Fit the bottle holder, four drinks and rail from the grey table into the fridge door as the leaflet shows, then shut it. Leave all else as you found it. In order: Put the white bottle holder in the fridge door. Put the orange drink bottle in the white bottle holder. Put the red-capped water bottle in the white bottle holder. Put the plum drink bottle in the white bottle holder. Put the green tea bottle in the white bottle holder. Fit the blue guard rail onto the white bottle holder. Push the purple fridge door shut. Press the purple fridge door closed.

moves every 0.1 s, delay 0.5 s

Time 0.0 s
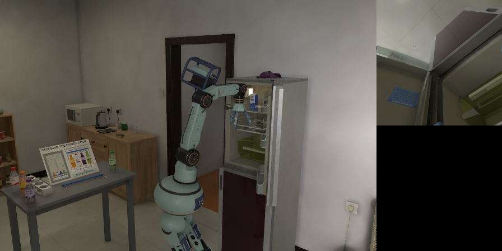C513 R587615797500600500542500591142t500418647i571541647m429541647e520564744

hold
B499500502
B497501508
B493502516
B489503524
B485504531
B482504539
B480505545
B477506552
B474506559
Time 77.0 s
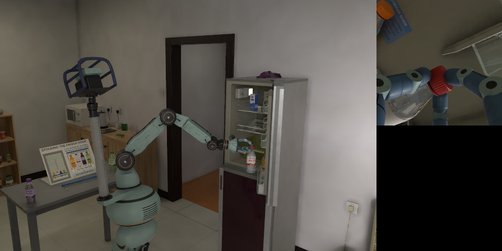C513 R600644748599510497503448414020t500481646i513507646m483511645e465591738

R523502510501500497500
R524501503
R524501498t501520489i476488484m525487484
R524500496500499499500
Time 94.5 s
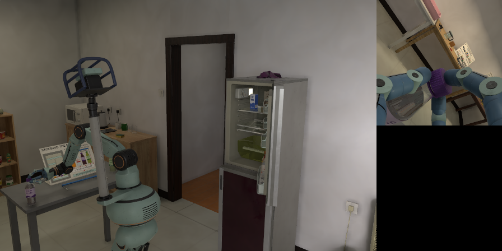C513 R236695736432507427434450556022t500481646i512508646m479511646e324619760

hold
R504490502
R509481506500501501500
R521480516501503501500
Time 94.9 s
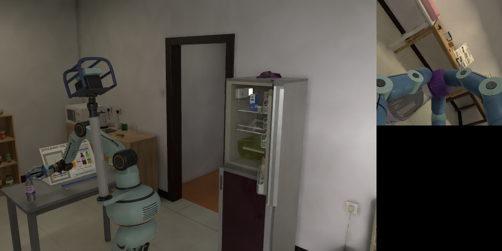C513 R236690735432507427434450556021t500482646i511507646m479511646e325615759

R533486526502504502500
R545489534503506502500
R552491538502508501500
R556493540502509501500
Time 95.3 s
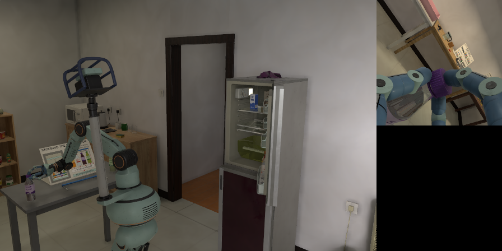C513 R237688736432507427434450556021t500482646i511507646m479511646e326614759

R557496540502510501500
R558498540501511500500i478484483m527488485
R559499539500512499500
R560500537500513500500
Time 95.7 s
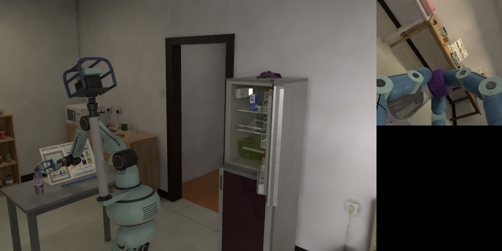C513 R247682744428507431439447559021t500482646i511507646m480511646e335604763

R560500536499514500500
R560500535499515500500
R561498533500516500500
R562498532500517500500
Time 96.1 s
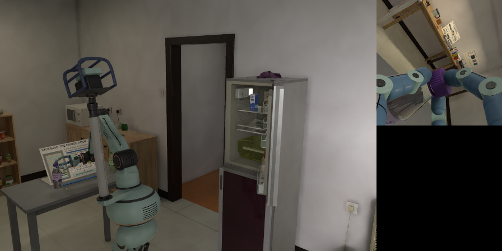C513 R274680765417509445450445567021t500482646i511507646m480511646e350596771

R563498532499518500500
R563497531499519500500
R564496529500521500500i478483483m526488485
R565495528500521500500
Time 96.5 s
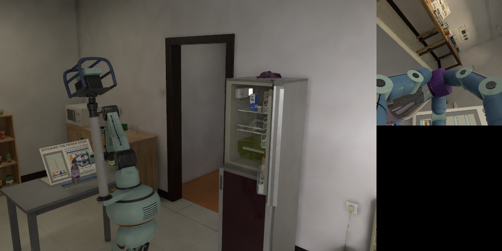C513 R296680780408509462463446575021t500482646i512507646m480511646e367592778

R565495527500521500500
R565496525500522500500
R564496523500523500500
R566495522500523500500
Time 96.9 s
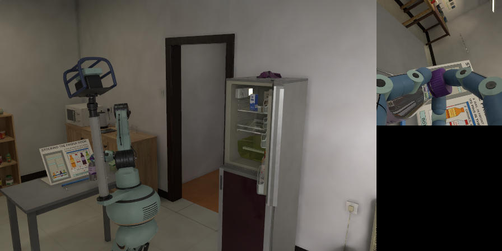C513 R323679795401509487484446583021t500482646i512507646m480511646e385589782

R567495520500522500500
R567495517500523500500
R567495514500523500500
R569495510500524500500
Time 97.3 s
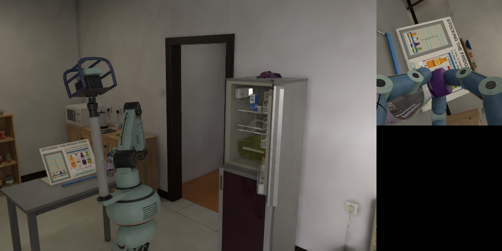C513 R355677810403509522514446583021t500481646i512507646m480511646e404586781

R569495507500524500500
R570494505499524500500
R569494502499525500500
R570494498500525500500
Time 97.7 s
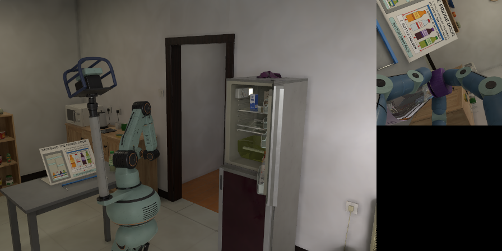C513 R384675819416509553541446574021t500481646i512507646m480511646e420584775

R568494495500525500500
R568494492500526500500
R568494489500526500500
R568493486500526500500
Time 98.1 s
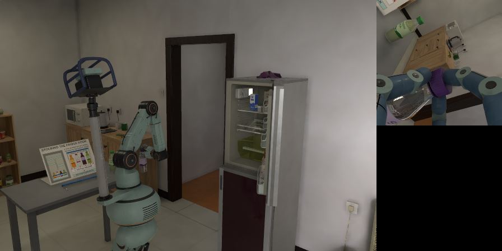C513 R414672824439510578563446556021t500481646i512507646m480511646e432582767

R567493483500526500500
R565494480500526500500
R565494477500527500500
R564493474500528500500
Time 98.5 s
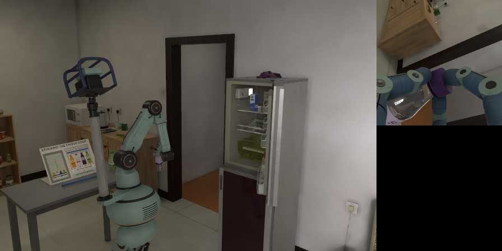C513 R441670823467510594578446533021t500481646i512507646m480511645e439580758

R562493472500527500500
R561493470500527499500
R560492467500527499500i479483484
R559492464500527500500
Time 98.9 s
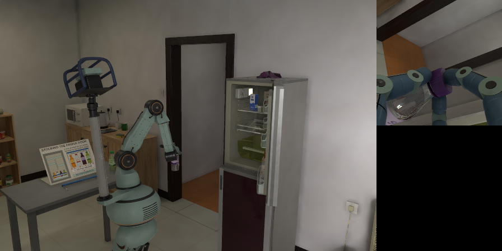C513 R474667816508510599584446499021t500481646i512507646m480511645e443578750

R557491463500526500500
R556491461500526500500
R556490459501526499500
R554489458501526499500
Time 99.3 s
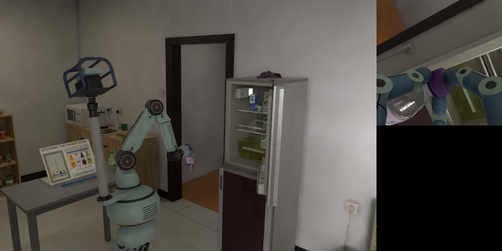C513 R503665805545510589577446467021t500481646i512507646m480511645e444577745

R554488457500526499500
R552488457500525499500
R552487456500525499500
R551486456500524499500
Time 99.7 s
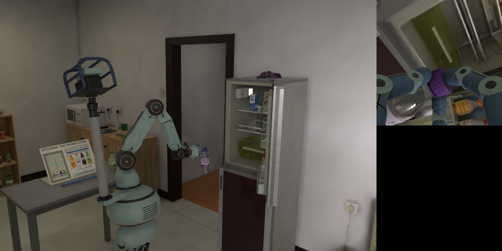C513 R529661788575510566559446441021t500481646i512506646m481511645e444576742

R551485457500523499500
R550485458500523499500
R547486460500522500500
R542487466500519501500
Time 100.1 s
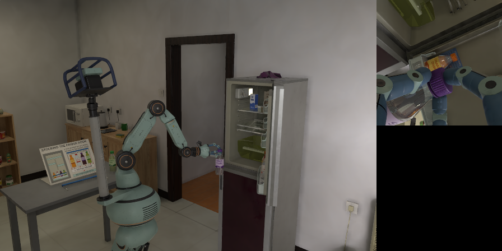C513 R550657772592509539537445425021t500481646i513506646m481511645e448578740

R536489473501515501500i478483483m524487486
R527491480501511501500
R518494486501507501500
R509497494501504500500
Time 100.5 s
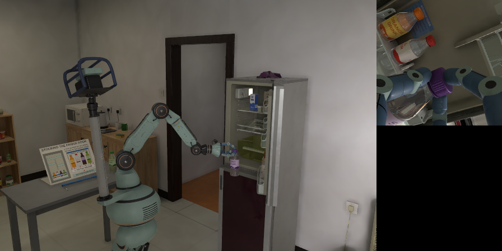C513 R576651750600507501505445417021t500481646i513506646m481511645e454582739

R503498499
hold
hold
R509500504500500498500
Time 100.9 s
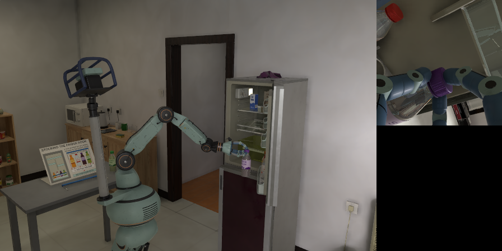C513 R590647738598509480489445417021t500481646i513506646m481511645e462588738

R519501508500500496500
R527502509501500495500
R531502507501500495500
R530501503
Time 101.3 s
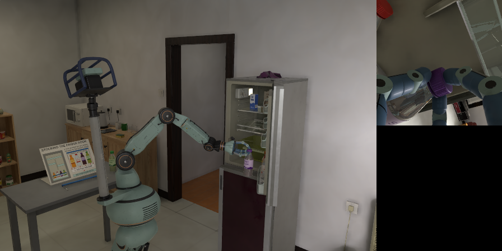C513 R594645735596510476485446417021t500481646i513506646m481511645e463589738

R528501499500500498500
R527500495
R525500493t500522488i477484483m523486486
R520503494501499501500
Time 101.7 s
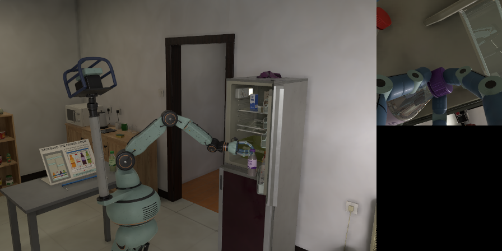C513 R600646737597506475482447417021t500481646i513506646m481511645e468595740

R514505496501499502500
R507502498
R502500499
R500499500500500500500
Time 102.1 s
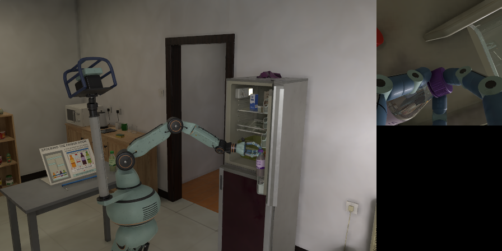C513 R613647738597503475480449417021t500481646i513506646m481511645e477606739

hold
hold
hold
R500501500
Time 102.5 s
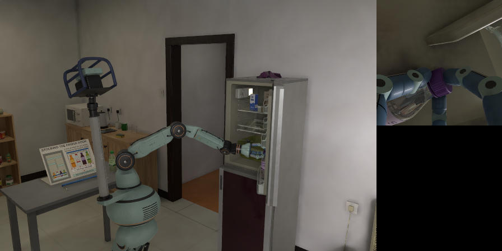C513 R621649736597505476481449416021t500481646i512506646m481511645e481613738

R500504499
R501505499501500501500
R501505499
R501504500500500501500
